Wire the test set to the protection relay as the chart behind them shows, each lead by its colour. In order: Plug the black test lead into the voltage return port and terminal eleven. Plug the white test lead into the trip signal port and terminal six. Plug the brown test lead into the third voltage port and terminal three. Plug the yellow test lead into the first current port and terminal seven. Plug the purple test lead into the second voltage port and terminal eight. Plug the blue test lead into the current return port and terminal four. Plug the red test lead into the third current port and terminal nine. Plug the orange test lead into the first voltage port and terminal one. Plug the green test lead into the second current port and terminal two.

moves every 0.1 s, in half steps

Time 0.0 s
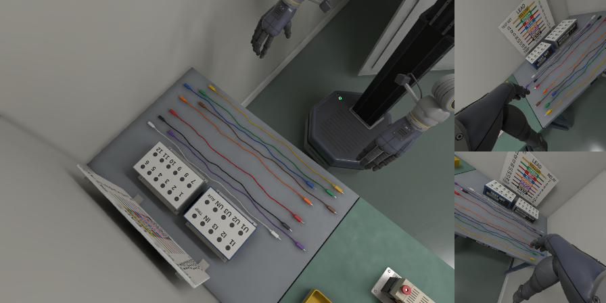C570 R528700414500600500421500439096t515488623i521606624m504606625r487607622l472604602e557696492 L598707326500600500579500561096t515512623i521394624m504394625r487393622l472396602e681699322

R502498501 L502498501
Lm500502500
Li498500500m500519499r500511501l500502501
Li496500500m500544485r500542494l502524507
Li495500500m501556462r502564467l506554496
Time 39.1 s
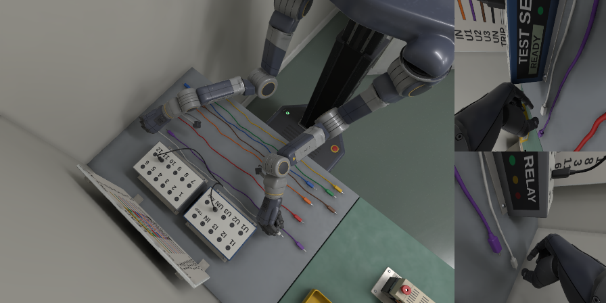C570 R410759373441568543441500419009t516530624i515564626m507543574r490540566l478539559e521744406 L530761272550568447572501569009t515470624i515436625m507456575r490459566l479461560e581746364

L500490500500480500500
L501494502500486500500
L502496501
hold
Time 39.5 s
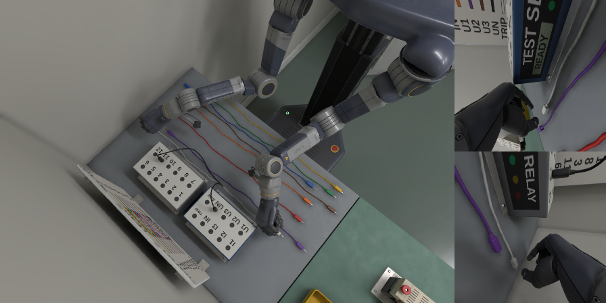C570 R410759373441568543441500419009t516530624i515564626m507543574r490540566l478539559e521744406 L530759272556568452565501576009t515470624i515436625m507456575r490459566l479461560e577743364

hold
hold
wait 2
L506498500
hold
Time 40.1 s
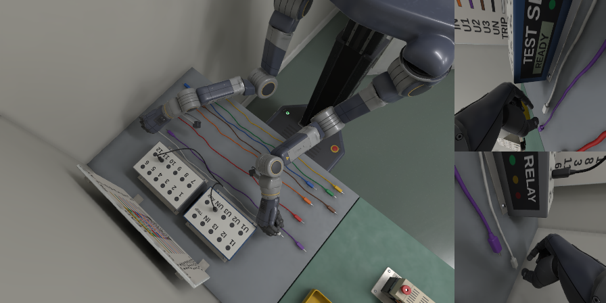C570 R410759373441568543441500419009t516530624i515564626m507543574r490540566l478539559e521744406 L530759272556568452565501576009t515470624i515436625m507456575r490459566l479461560e577743364

hold
hold
R501510502500508500500 L499514498502502499500
R501522502500516500500 L497526497502504499500
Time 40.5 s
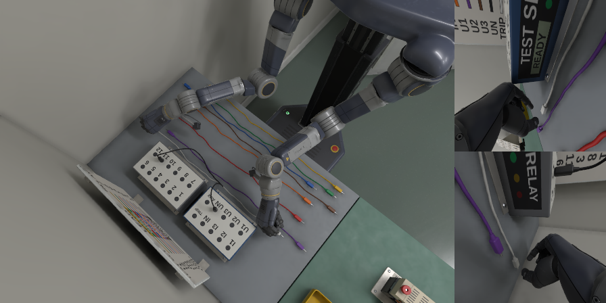C570 R410761374443568546438500422009t516530624i515564626m507543574r490540566l478539559e521744406 L530761272555568452565500576009t515470624i515436625m507456575r490459566l479461560e578743364

R502526499500514500500 L499532496
R502526499498508501500 L501528498500502500500
R502520499 L502520499
R502514501 L500512500
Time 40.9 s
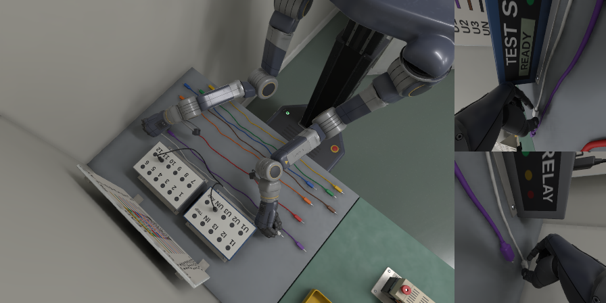C570 R410767374445568548433500425009t516530624i515564626m507543574r490540566l478539559e521744406 L529767271555568452566500575009t515470624i515436625m507456575r490459566l479461560e579744363

R502508501 L499506498
R502506501 L499504498
L499504498m499501500
L501506498
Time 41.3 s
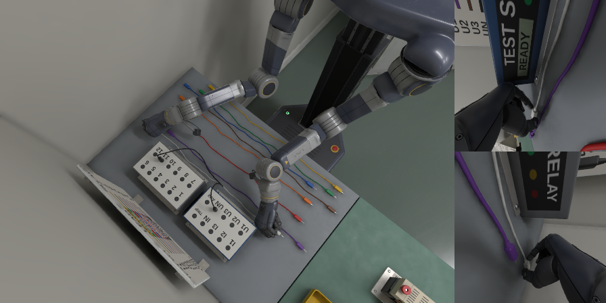C570 R410768374445568548434499425009t515530624i515564626m507543574r490540566l478539559e521744406 L529767271554568451567500575009t514471624i515436625m507456575r490459566l479461560e579744363

hold
Lm500500499
Lt502499501
Rt500500501
Rt500503501i501494500 Lt502496500i500503500
Rt500504500 Lt502494500i500504500
Rt501506500i501493500 Lt502493500
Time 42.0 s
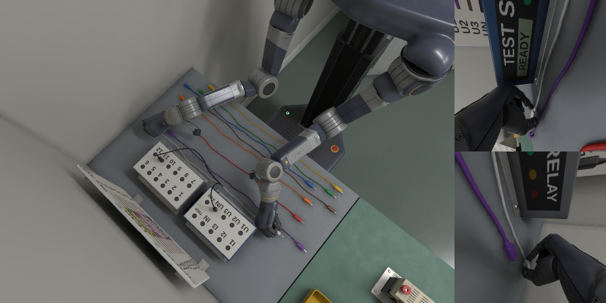C570 R410768374445568548434499425004t515533625i516560626m507543574r490540566l478539559e521744406 L529768271554568451567500574005t513469625i516440625m506457574r490459566l479461560e579744363

Rt500506499i501492499 Li500504501
Rt500505500i501492499 Lt502493499i500504500
Rt500506498i501491497 Lt503492499i501505500
Rt502520492i504479491m500500497r500501498l501500498 Lt503490497i501509497
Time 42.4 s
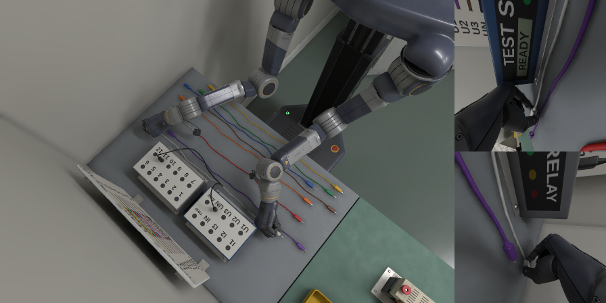C570 R410768374445568548434499425001t515535625i516557626m507543574r490540566l478539559e521744406 L529768271554568451567501574001t513465625i516441626m506457574r490459566l479461560e579744363

Rt504531485i506468483r500500497 Lt505477491i504521491m500500498r500500498l500500498
Rt505534483i507466481m500500497l501500497 Lt506465484i507533483m500500497r500500497
Ri506465480m500500497r500500497 Lt506463482i507535481m500500497l501500497
Rm500500497r500500497l501500498 Lm500500497r500500497
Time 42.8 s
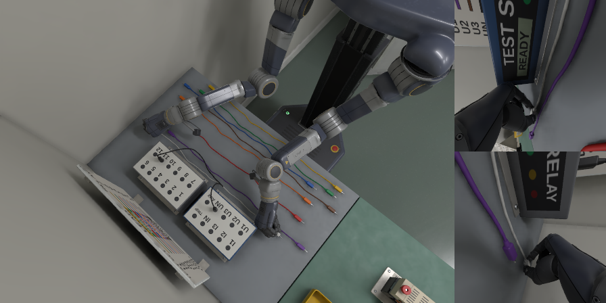C570 R410767374445568548434499425000t514537624i516557626m507544571r490540563l479540557e521744406 L529768271554568450567501574000t511462624i516443626m506456571r490460563l479461557e580745363

Rm500500497r500500497l500500498 L500504500m500500497r500500497l501499497
R502498499m500500497r500500497l500500498 L500500500m500500497
R502480499 L498482501m500500497r500500497l500500498
R501454498t505529486i506468483m500500497r500501497l500501498 L497456503501498502500t515467483m500500497l500500498
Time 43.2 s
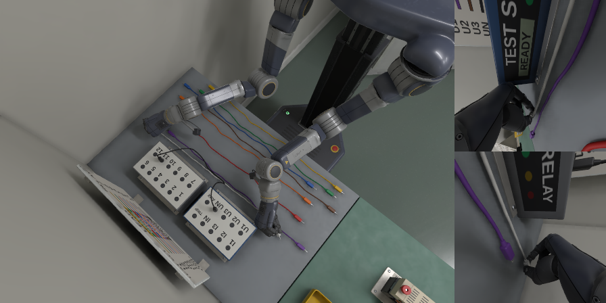C570 R410765373445568548434500425000t514537624i516557626m507544567r490540559l479540554e521744406 L529766271554568451567501574000t500458621i518449624m506456567r490460560l479460554e579744363

R503422495490500503500t504522491i504475489m500500497l500501498 L487420505493498512500t518467484i505530483m500500497r500499497l500500498
R504402493479502506500t504516494i503480492m500500497r500501498l500501498 L482402511488498524500t519479491i503518489m500500497l500499498
R507402488473502507500t504515495i503482493r500501498l500501498 L477402516485498531500t508494499i499497503m500499498r500499498l500499498
R508410483470502506500m500501498 L473410515488496532500t508491497i500500501m500500498r500499498
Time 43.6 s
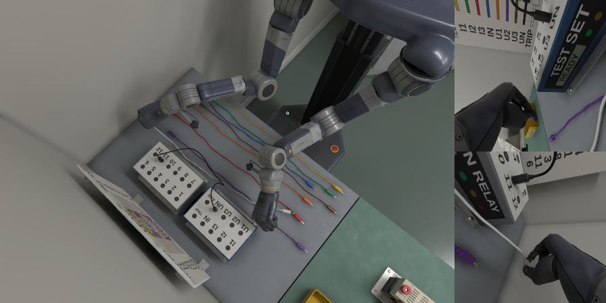C570 R411745371443573537433485427000t515536624i517557626m507544564r490541557l478541551e520742403 L523745273541572445564520574000t509443617i520467615m506454565r490459557l479459552e577743364

R504434484476502502500r499501499l500501499 L476434510493496527500t506514508i496482511m500502509r500501509l500502508
R502470491 L487472505t505516508i497483510
L496496501499500502500
Rr500502500 Lt507505503i499492503r500500502
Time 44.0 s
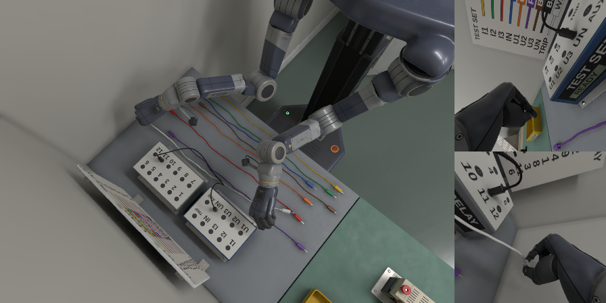C570 R411739369443576532433479429000t515536624i519557626m507545562r490542556l478542551e519740400 L520740274535575443561527574000t508450621i518459622m506456574r490460566l478461560e575742364

L504500501t507508504i498490504
L502498501i499491503
Lt506506503
hold
Rt504517494 Li500492503
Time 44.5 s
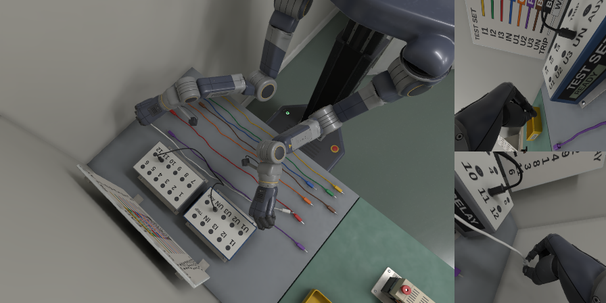C570 R411740369443576532433480429000t515536624i519557626m507545562r490543556l478542551e519740400 L520740274535574443561527574000t507452622i519458623m506456574r490460566l478461560e575742364

Lt506505502
Li500492503
hold
Lt505505502
Li500493503
hold
Lt504505501i501493502
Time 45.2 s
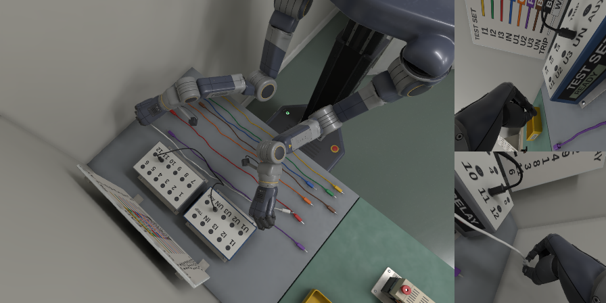C570 R411740369443576532433480429000t516536624i519557626m507545562r490543556l478542551e519740400 L520740274535574443561527574000t508452622i519455624m506456574r490460566l478461560e575742364

Rt505517494
hold
hold
Lt503503501i501494502
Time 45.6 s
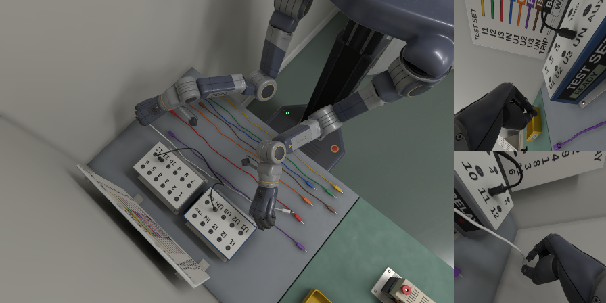C570 R411740369443576532433480429000t518536624i519557626m507545562r490543556l478542551e519740400 L520740274535574443561527574000t508453622i520456623m506456574r490460566l478461560e575742364

Ll501500499
Lm500500499
Lt503502501r500500499
Ll500499499
Li501494502m500500499
hold
hold
Lt502502501
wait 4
Li501493503
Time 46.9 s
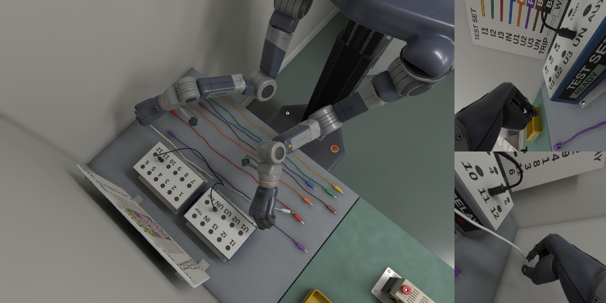C570 R411740369443576532433480429000t518536624i519557626m507545562r490543556l478542551e519740400 L520740274535574443561527574000t508453621i520457623m506456573r491460565l479460558e575742364

hold
hold
Lt502500500i501499500m500500499r500500499
Lm500500498r500500498l500500498
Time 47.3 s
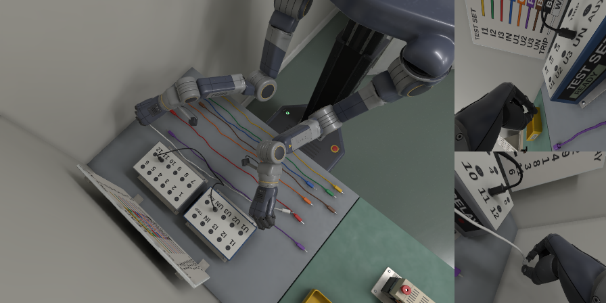C570 R411740369443576532433480429000t518536624i519557626m507545562r490543556l478542551e519740400 L520740274535574443561527574000t509454622i521452625m506456573r491460565l479460558e575742364

L508506506501496498500t502502500i501499500l500500499
L516516512505490495500t502509502i500493503m500500501r499500500l500501500
L524528523508482490500t501515502i498486503m500500503r500500502l500500502
L535538530511476485500t501515502i498485502r500500502
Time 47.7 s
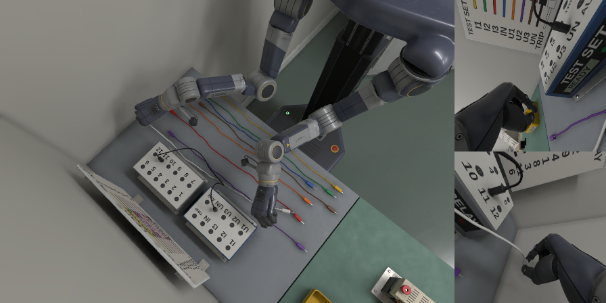C570 R411740369443576532433480429000t518536624i519557626m507545562r490543556l478542551e519740400 L523744277543575449556522580000t511461623i522446626m506456573r490460564l479461558e575742365

L540546533512472482500t501510501i498490500r500500502l500500502
L540548535514470482500t502505500i498495499
L538544534514472482500i498498499
L534538528512476484500t502500500
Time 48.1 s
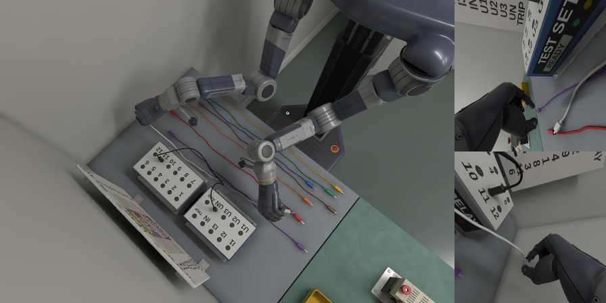C570 R411740369443576532433480429000t518536624i519557626m507545562r490543556l478542551e519740400 L531753284560572465542509590009t512470623i519436626m506456574r490460566l478461560e574741367

L527530524509482487500i498500500
L519522518506486492500
L513512509503492495500t501500501i498500500
L507504502
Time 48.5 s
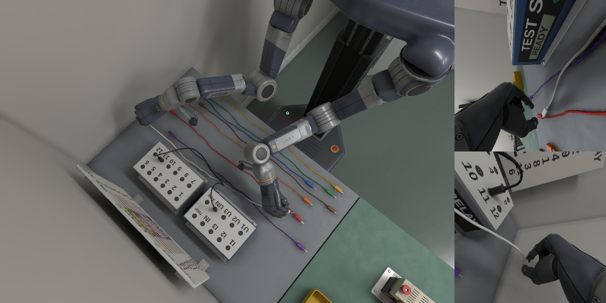C570 R411740369443576532433480429000t518536624i519557626m507545562r490543556l478542551e519740400 L537759289570568478530500595009t514470624i517436626m506456574r490460566l478461560e573741367

L502500501
Lt501500500i499500499
hold
L502506499501498502500i499500500
L503520497501494502500
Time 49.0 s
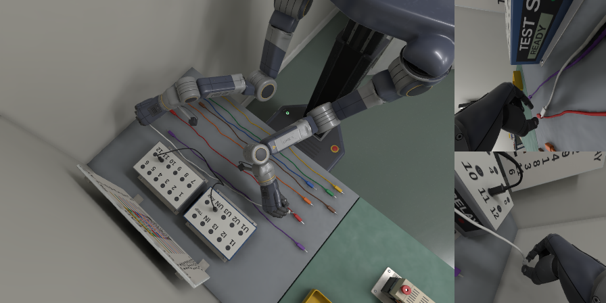C570 R411740369443576532433480429000t518536624i519557626m507545562r490543556l478542551e519740400 L537760289570568479529500596009t515470624i515436625m506456574r490460566l478461560e573740367

L503528495501494502500
L503528497500496500500
L503522497
L501514496
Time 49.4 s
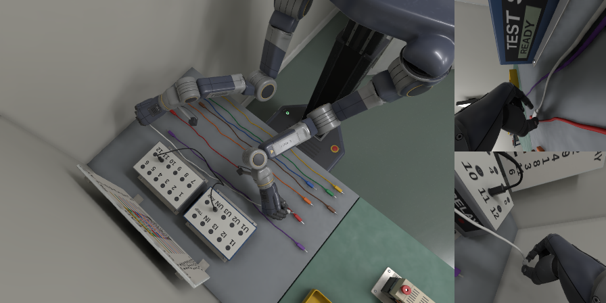C570 R411740369443576532433480429000t518536624i519557626m507545562r490543556l478542551e519740400 L537766288571568481526500597009t515470624i515436626m506456574r490460566l478461560e573740366

L500508494
L500506494
L501504496
L501504498
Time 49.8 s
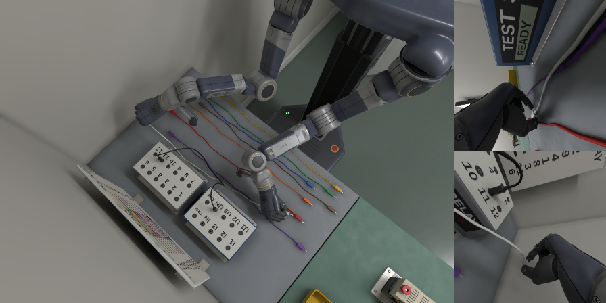C570 R411740369443576532433480429000t518536624i519557626m507545562r490543556l478542551e519740400 L537767287570568481526500597010t514471624i515436626m506456574r490460566l478461560e573740365

L502504499t501499500
hold
hold
hold
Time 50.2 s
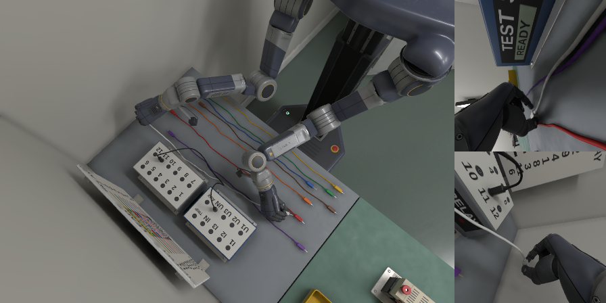C570 R411740369443576532433480429000t518536624i519557626m507545562r490543556l478542551e519740400 L536768287570568481526500597009t515470624i515436626m506456574r490460566l478461560e573740365

L505502503502508501500t501495500i501506500
L506502507502514501500
L504502507500510500500i501507500
Lt500496500i501508499
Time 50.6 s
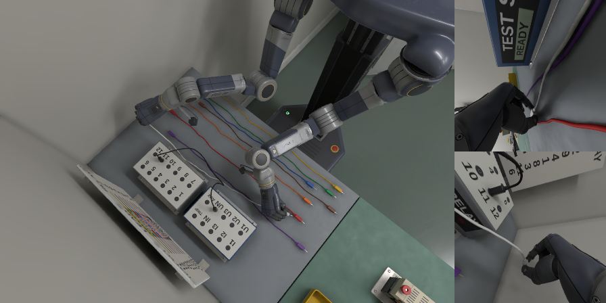C570 R411739369443576532433479429000t518536624i519557626m507545562r490543556l478542551e519740400 L537768288569569476533500595003t515466624i515440626m506456574r490460566l478461560e576742366

Rt502517494 Lt500496500i501508499
R502496499 L502500501t500499500
R503488497496500499500 L503482503t501488496i503516494m500500499r500499499l501500499
R505478495489500499500 L499456504t503475489i505527487m500500497r500500497l501500497
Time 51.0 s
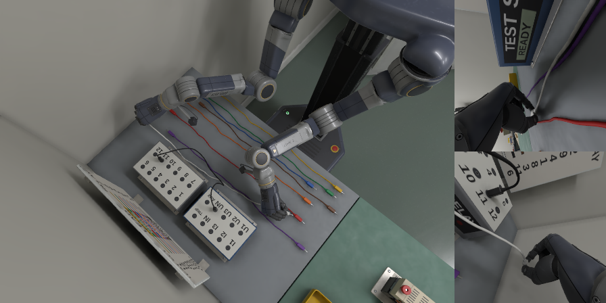C570 R411738368444577530433478429000t518536624i519557626m507545562r490543556l478542551e519739400 L537765288569568476533500595001t515466625i516444626m506456574r490460566l479461559e576742366

R505464486481502499500 L489422505498500507500t503472488i505526487e476482504
R505452480476504496500 L483404506495500512500t502481493i503517493m500500497r500500497l501500497e470476506
R503452479473504493500 L477404506494500516500t502484494i502515494m500500497r500500497l501500497e467470500
R503460479475502490500 L470414504494498518500m500500497r500500497e466466496
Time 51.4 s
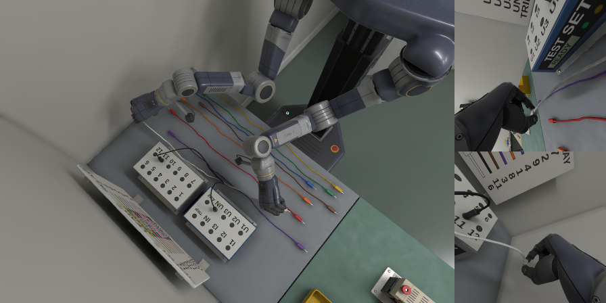C570 R412729363448583517430469436000t518536624i519557626m507545562r490543556l478542551e517735396 L531746289562574474532507594000t515464624i517443626m506456569r490460562l479461555e570738367

R502466477474504486500 L464424503495498522500i501516493m500500497r500500497l500500498e464464495
R500466475473504484500 L460432504498498525500m500500497r500500497l500500498
R499468473473504484500 L457438503501498527500
R499472473475504484500 L452444500501498529500t503484494i503516494m500500497r500499498l500499498
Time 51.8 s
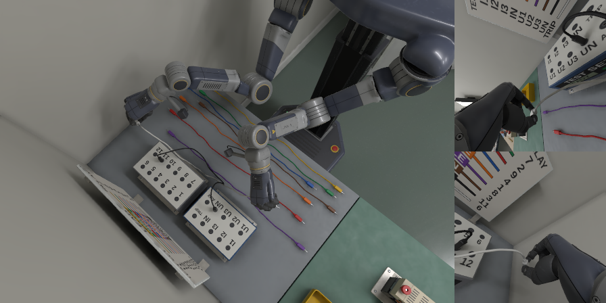C570 R411723357458591501424466445000t518536624i519557626m507545562r490543556l478542551e514728391 L521731289547584474529513595000t515465624i516443626m506456566r491460559l479461553e562729366

R499476473477504483500 L452452498502498532500
R500480475477504483500 L452458498505498534500
R500484475478502481500 L450464497507498535500t503485495m500499498r499499499l500499499
R498486476481502482500 L447468495507498535500
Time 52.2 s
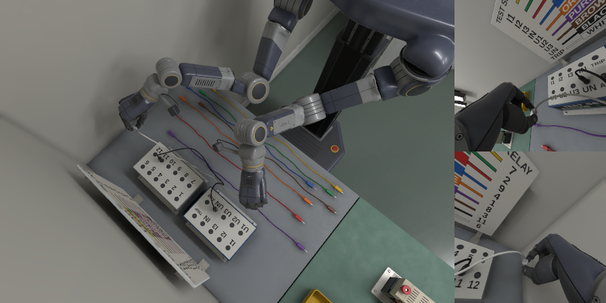C570 R411719350472595486418468452000t518536624i519557626m507545562r490543556l478542551e510721387 L508723289524595478523516596000t515464624i517443626m506455564r490459557l479459552e556721365

R496488478481502482500 L447474495507498535500
R498490476480500480500 L447476493509498535500m500500499r500499499l500499499
R498490476480500478500 L449480493512498536500
R496494476480500478500 L448486491512500536500
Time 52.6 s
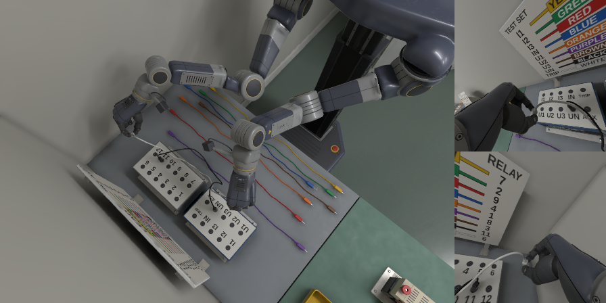C570 R410718344487595472413475457000t518536624i519557626m507545562r490543556l478542551e506714385 L494719287498599486517514597000t515464624i517443626m506455563r490458556l478458551e553713363

R494496477480500478500 L449490488511500534500r500498499
R494498479480500478500 L453492487511500534500t503483494i502518493
R495500481480500480500 L455496487512500536500t504479492i503521491
R495500483483500482500 L455498487512500536500t503485495i503516494e497488495
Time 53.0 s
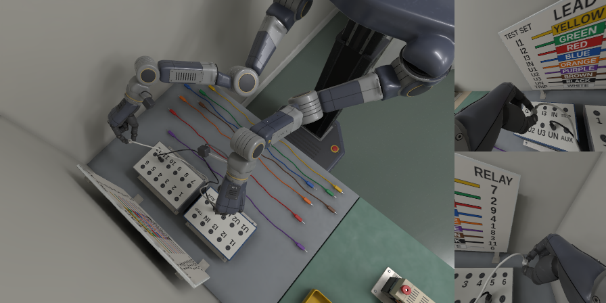C570 R409718339502591458410484460000t518536624i519557626m507545562r490543556l478542551e501708385 L482717285472596495514509599000t516464624i517443626m506455563r490457556l478458551e551709361

R495502483483500482500 L459502486512500536500t503483494i503518493
R495504483480500480500 L463504487511500534500t504480492i503522491
R494506485480500480500 L469508483511500534500t504476490i504525489
R495506487480500480500 L473510484511500534500t503483494i503517493
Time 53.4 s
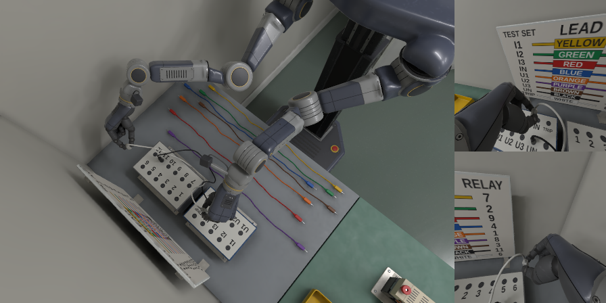C570 R408719334516582446408492462000t518536624i519557626m507545562r490543556l478542551e497703387 L472719281448585503513504599000t516464624i516443626m506455562r490457555l478458551e551709360

R495506489483500482500 L480510487511500532500i503517493
R496506493485500483500 L486508487509500527500t503485495i503516494
R498506494488500487500 L493508487507498521500
R499504496492500492500 L496508491504498514500t502484494
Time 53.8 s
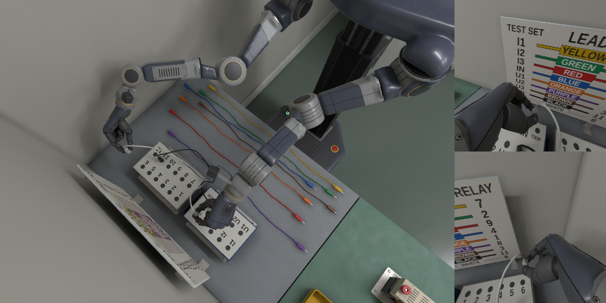C570 R406721332525575438408499462000t518536624i519557626m507545562r490543556l478542551e492701390 L468720279434575508512500599001t517465624i516443626m506455562r490457555l478458551e552711359

R501500498 L499504496502500506500
hold
R504498501
hold
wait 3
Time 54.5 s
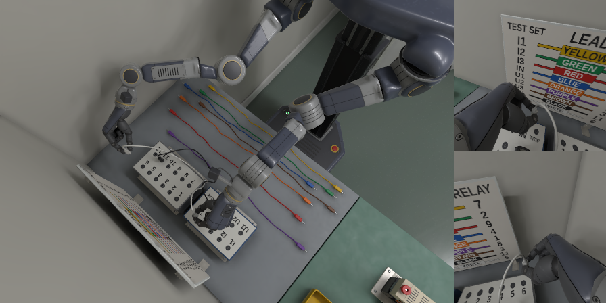C570 R406721332526573437408499462000t518536624i519557626m507545562r490543556l478542551e492701391 L468721278432573508512500599000t516464624i517443626m506455562r490457555l478458551e553711358

R504500501
hold
hold
hold
R514512490t503516495i500483493e506500492 L492514508t502486495i502516494
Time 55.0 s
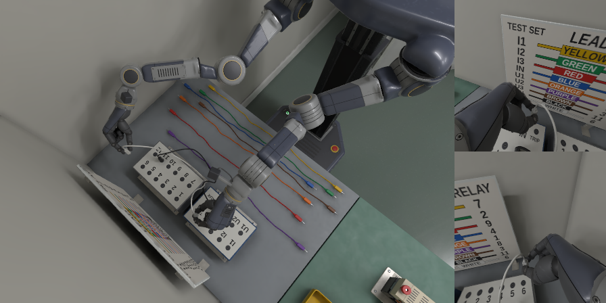C570 R406721332526573437408499462000t518536624i519557626m507545562r490543556l478542551e492701391 L468721278432573508512500599000t516464624i517443626m506455562r490457555l478458551e553711358

R522530480501502498500 L479534514
R521544476t503514495i501484494 L479546514t502487496i502514495
R516550481500500500500i502486495 L484550510499500502500
R513550488 L491550506
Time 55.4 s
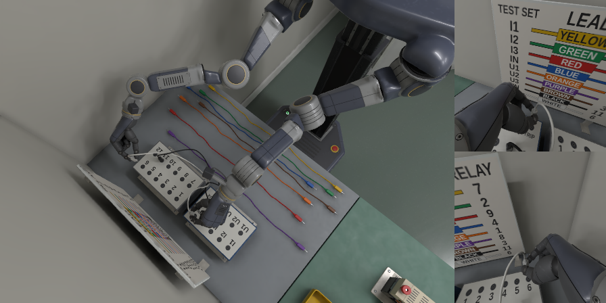C570 R409730327526573437407501462000t519535625i516557626m507545562r490543556l478542551e495704389 L463730281432573508512500599001t516465624i516443626m506455562r490457555l478458551e554714359

R509546496t501514495 L497546505
R506536500 L502538501500500500500
R504526501 L502528501
R504512501t499513496 L504514501
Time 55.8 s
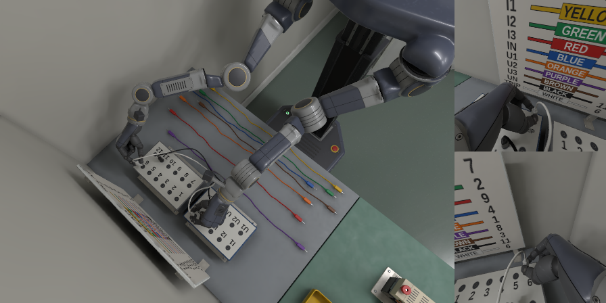C570 R410739327526573437407500462000t519536624i516557626m507545562r490543556l478542551e496708390 L462739282432573508512500599001t516465624i516443626m506455562r490457555l478458551e555717359

hold
R502498501
hold
hold
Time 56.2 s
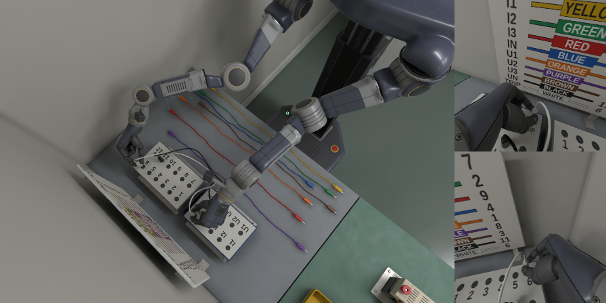C570 R410740327526573437407501462001t518535625i516557626m507545562r490543556l478542551e496708390 L462740282432573508512500599001t516465624i516443626m506455562r490457555l478458551e556718359

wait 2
R504496501
hold
R504496501
hold
Rt499514496
hold
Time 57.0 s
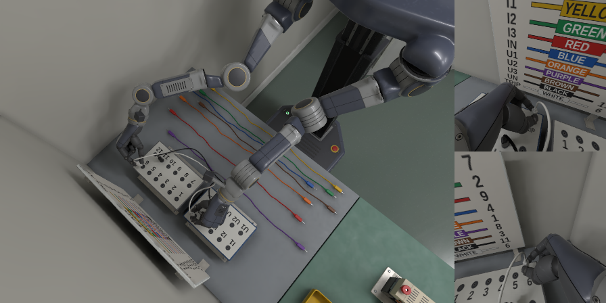C570 R410740327526573437407501462001t517535625i516557626m507545562r490543556l478542551e496708390 L462740282432573508512500599001t516465624i516443626m506455562r490457555l478458551e556718359

L504500499
R502500499 L507500496
R500504500501500502500 L507502496499500498500
R502504501 L506506498
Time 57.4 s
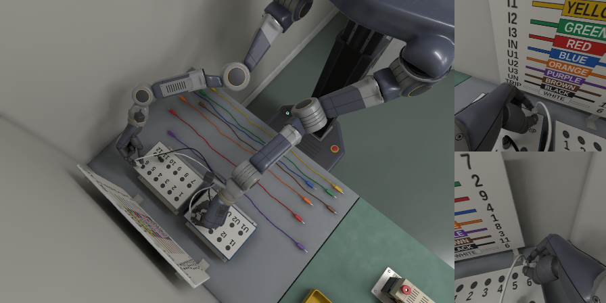C570 R410740327526573437407500462001t515535625i516557626m507545562r490543556l478542551e496708390 L462740281432573508512500599001t516465624i516443626m506455562r490457555l478458551e556718358

R504506501 L504506499
R504506501 L504506501
R504506501 L504506501
R507506502 L503506503
